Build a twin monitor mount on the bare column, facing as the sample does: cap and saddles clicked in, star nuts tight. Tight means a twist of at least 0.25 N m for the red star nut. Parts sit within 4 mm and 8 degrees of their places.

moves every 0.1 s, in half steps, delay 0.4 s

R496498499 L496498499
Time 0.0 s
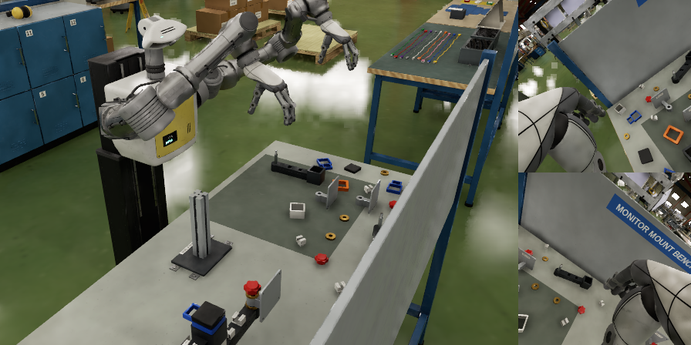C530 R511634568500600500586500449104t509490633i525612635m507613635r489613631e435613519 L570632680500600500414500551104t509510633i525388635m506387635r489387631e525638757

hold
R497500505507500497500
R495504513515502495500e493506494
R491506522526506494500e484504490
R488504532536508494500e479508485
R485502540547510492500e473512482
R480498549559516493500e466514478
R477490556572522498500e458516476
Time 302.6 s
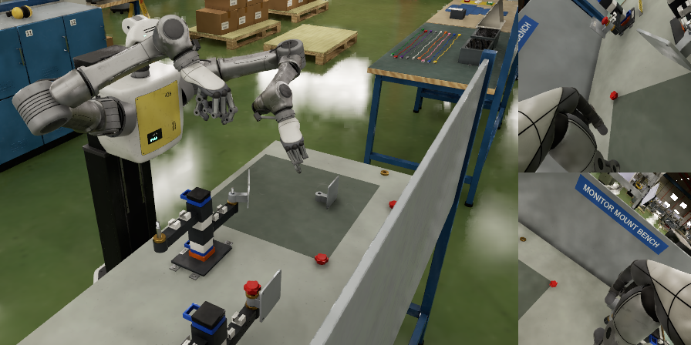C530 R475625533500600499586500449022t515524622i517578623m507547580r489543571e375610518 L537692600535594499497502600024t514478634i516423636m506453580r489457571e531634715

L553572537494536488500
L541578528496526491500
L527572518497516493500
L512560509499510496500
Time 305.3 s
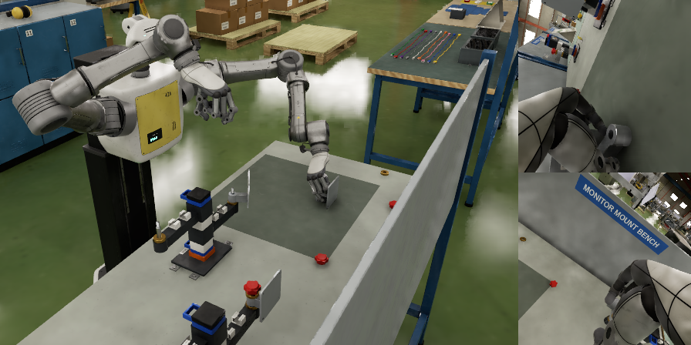C530 R475625534500600499586500449022t515524622i517578623m507547580r489543571e375610518 L561730614542586473548504587020t514475634i517423635m507453580r489457571e532649725

Lt501494500i499503500
Lt501494500i499503500
Lt501495500i500504500
Lt501496500i500504500
Lt501496500i500504500
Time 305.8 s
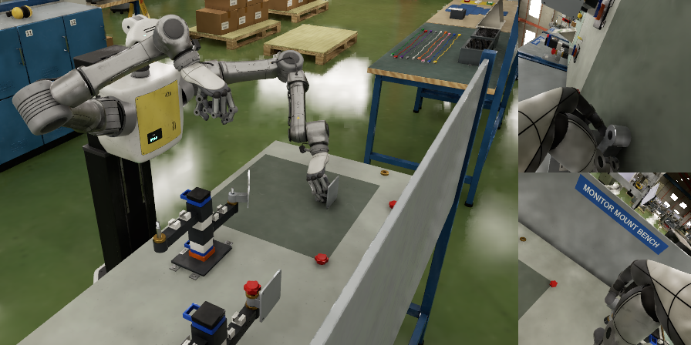C530 R475625534500600499586500449022t515524622i517578623m507547580r489543571e375610518 L561730613542586473548504587018t515473634i517424635m507453580r489457571e532649725

Lt501496500i500504500
Lt500498500i500504500
Lt500501500i500504500
Li500504500
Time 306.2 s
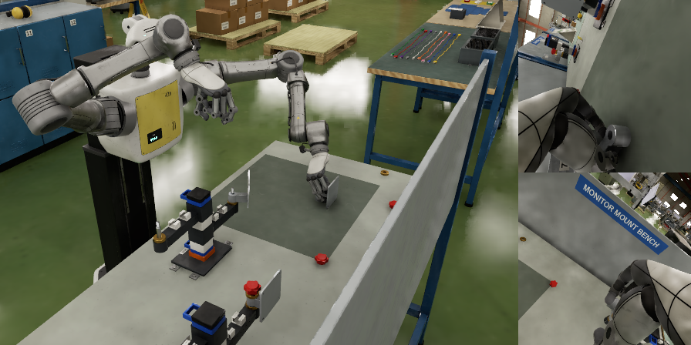C530 R475625534500600499586500449022t515524622i517578623m507547580r489543571e375610518 L561730613542586473548504587009t516466634i516429635m507453580r489457571e532649725

Lt501493498i501506498
Lt503476492i504521492m500500497r500500497
Lt504463483i506532483
Lt505461480i507536480m500500496r500500497
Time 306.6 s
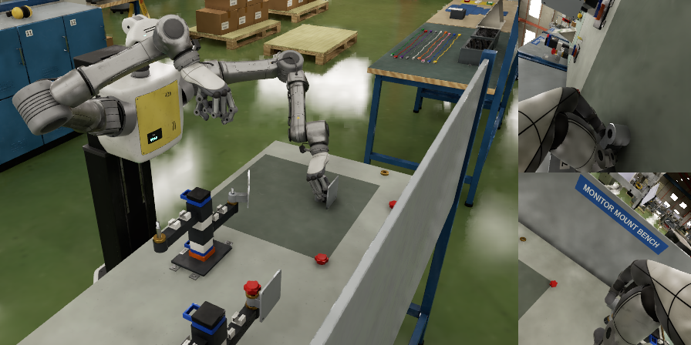C530 R475625534500600499586500449022t515524622i517578623m507547580r489543571e375610518 L561730613542586473548504587006t516466634i517433636m507453580r489457571e532649725

Lt505462480i506536480m500500497r500500497
L498498501t505462481m500500497r500500497
Lt505462481m500500497r500500497
Lt505462481m500500497r500499497
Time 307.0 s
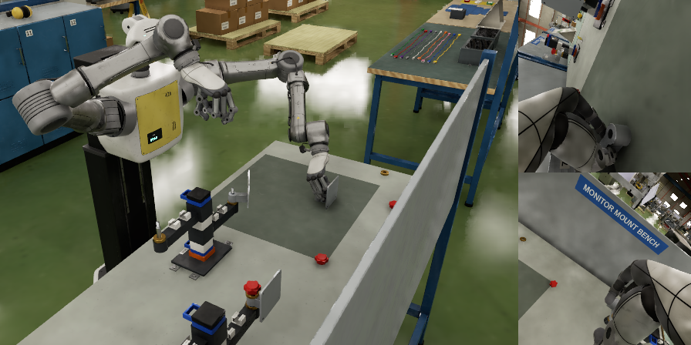C530 R475625534500600499586500449022t515524622i517578623m507547580r489543571e375610518 L561730613542586473548504587002t516462634i518435635m507453577r489456569e532649725

Lt505462480m500500497r500499497
L498484501t505462480m500500497r500499497
L498458501t505462480m500500497e498458491
L498442500t505462481m500499497r500499498e496446493
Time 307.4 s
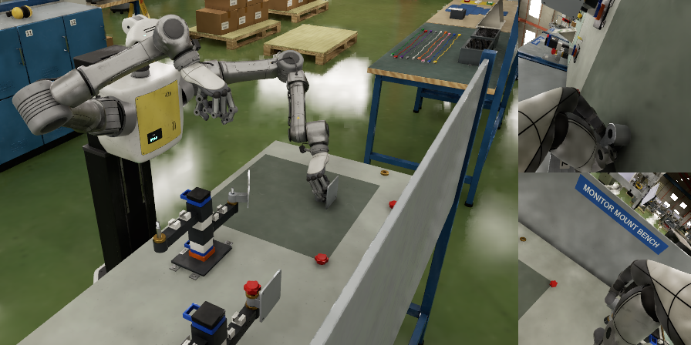C530 R475625534500600499586500449022t515524622i517578623m507547580r489543571e375610518 L561730614542586473548504587002t517462634i518435635m507453573r489456564e532649725

L496440499t505462481e495456497
L496456501t505462481r500498499
L498478501t505462480m500499499
Lt505462480
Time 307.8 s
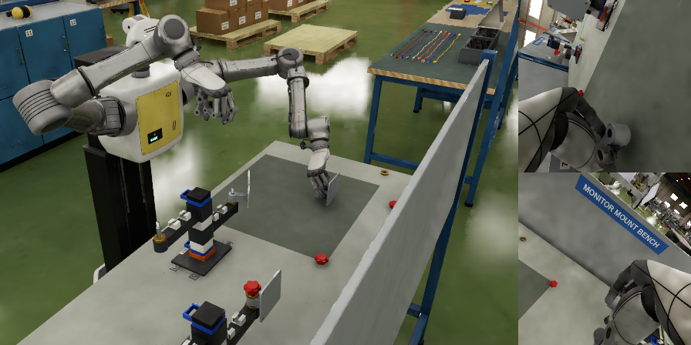C530 R475625534500600499586500449022t515524622i517578623m507547580r489543571e375610518 L561724614542586473548504587002t517462634i518435635m507453570r489455562e531645725

Lt505462481
Lt505462481
Lt505462481 B502496500
Lt505462480 B508486500
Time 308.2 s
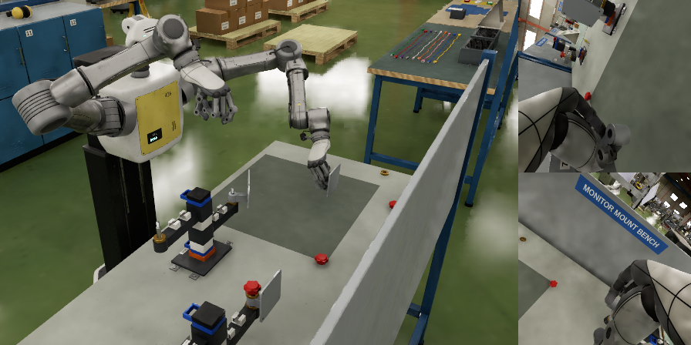C530 R475625534500600499586500449022t515524622i517578623m507547580r489543571e375610518 L561717614542587473548504587003t517462634i518435635m507451568r489453560e530638725

Lt505462480 B517473500
Lt505462481 B524463500
L496500489t505462481 B527458500
Lt505462481 B526459500
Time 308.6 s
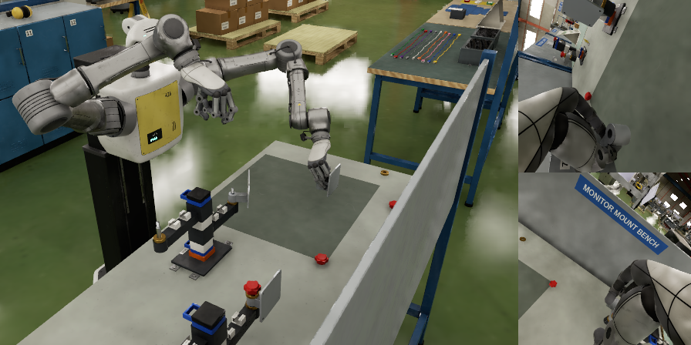C530 R475624533500600499586500449022t515524622i517578623m507547580r489543571e375610517 L561717613542586473548504587003t517462634i518435635m507451568r489453560e530638725

Lt505462481 B521466501
Lt505462481 B513479501
Lt505462481
L497496512498500501500t505462481
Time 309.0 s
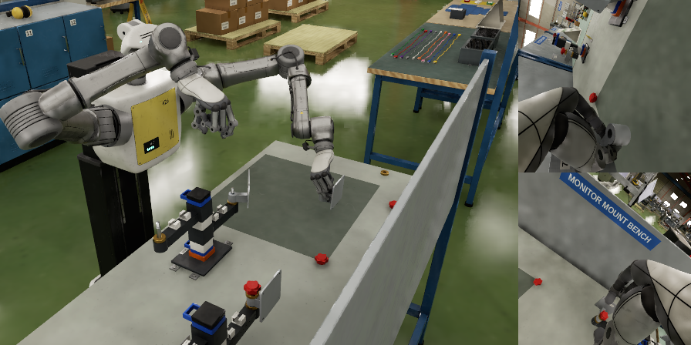C530 R476625512500600500586500449022t515524622i517578623m507547580r489543571e376610500 L561718592542587473548504587003t517462634i518435635m507451568r489453560e531638707

L498498508t505462481
Lt505462481
Lt505462481
Lt505462481i507536481
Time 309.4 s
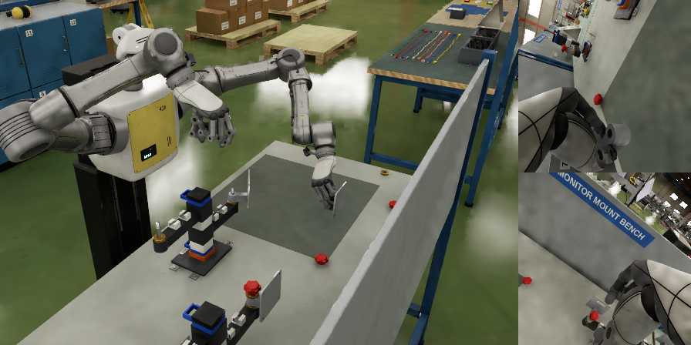C530 R475625504500600500586500449022t515524622i517578623m507547580r489543571e376610488 L561717584542587473548504588003t517462634i518435635m507451568r489453560e531638696

Lt505462481
Lt505462481
Lt505462480
Lt505462480
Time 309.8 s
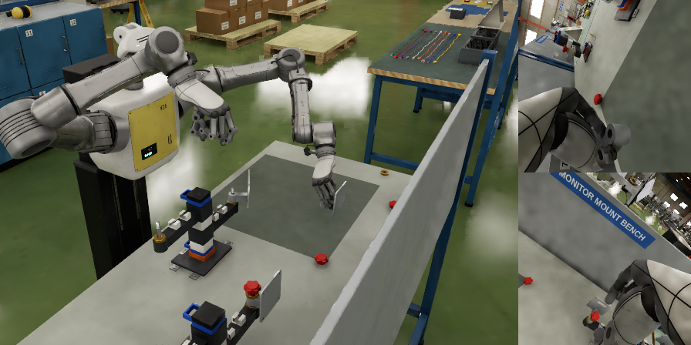C530 R476625504500600499586500449022t515524622i517578623m507547580r489543571e376610489 L562718584542587473548504588003t517462634i518435635m507451568r489453560e531638696

L493492496t505462480
L479478485t505462480
L460462470t505462481
L435452454500500498500t505462481
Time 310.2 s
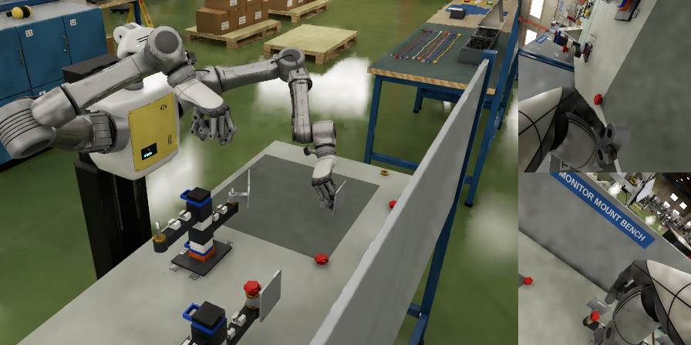C530 R476624504500600499586500449022t515524622i517578623m507547580r489543571e376610488 L562717585542587473548504588003t517462634i517435635m507451567r489453560e531638696

L415448441t505462480
L408450438t505462480
L408454438t505462480
L408456436t505462480
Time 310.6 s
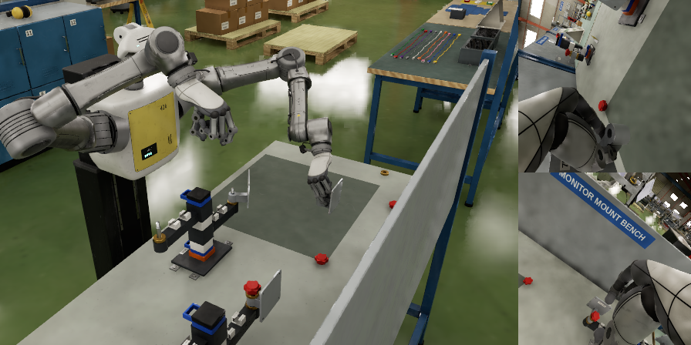C530 R476625504500600499586500449022t515524622i517578623m507547580r489543571e376610488 L553711578542587473548504588003t517462634i517434635m507451567r489453560e531637694

L406456435t505462480
L406456435t505462480
L406458435t505462480e499486418
L406458435500502500500t505462480
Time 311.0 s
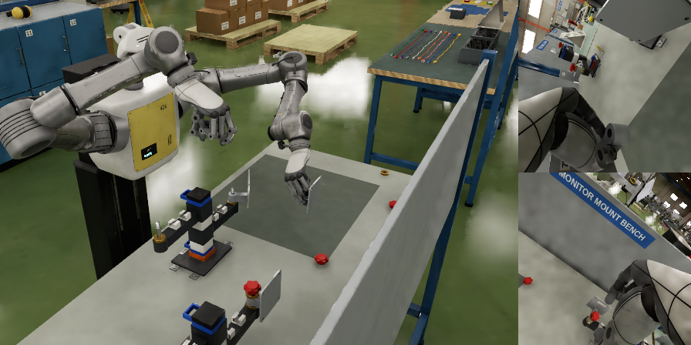C530 R476625504500600499586500449022t515524622i517578623m507547580r489543571e376610488 L534701564542587473548503588003t517462634i517434635m507451567r489453560e533639684

L406460437t505462480
L406462437t505462480
L406462435t505462480
L406462435t505462480
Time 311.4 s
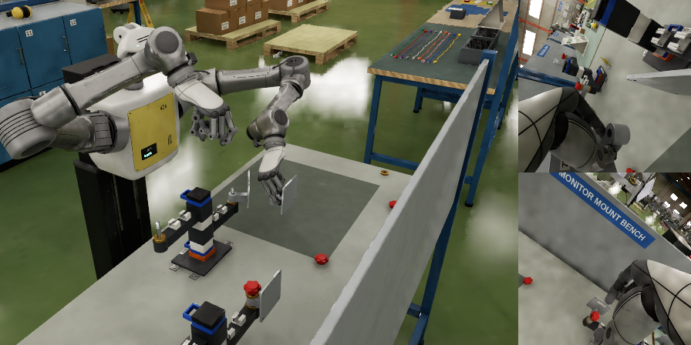C530 R476625504500600499586500449022t515524622i517578623m507547580r489543571e376610488 L516693551542587473548503588002t517462634i517434635m507451567r489453560e533638671

L406462435t505462480e459470402
L406462437t504462480e452468405
L406462437t504462480
L406464437t504462480
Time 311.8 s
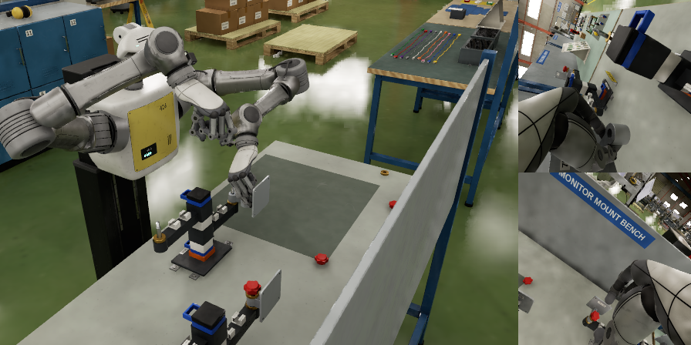C530 R476625504500600499586500449022t515524622i517578623m507547580r489543571e376610488 L493684534542587474549503587002t517462634i517434635m507451567r489453560e528633645

L404466435t504462480
L404468435499502498500t504462480
L408470438t504462480
L415476443498500500500t504462480e426482431
